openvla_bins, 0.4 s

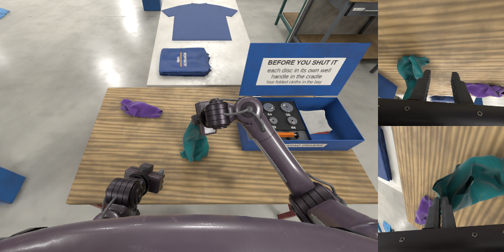R 36 -23 680, -21 3 98, 17 99 0, 2. L -120 162 620, 16 0 99, -97 -19 16, 34. Base. Head 0 56. Camera 749, 0 -56 -83

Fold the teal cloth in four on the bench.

118 124 166 100 128 118 8 133 129 136 107 120 125 79 128 128 128 128 128
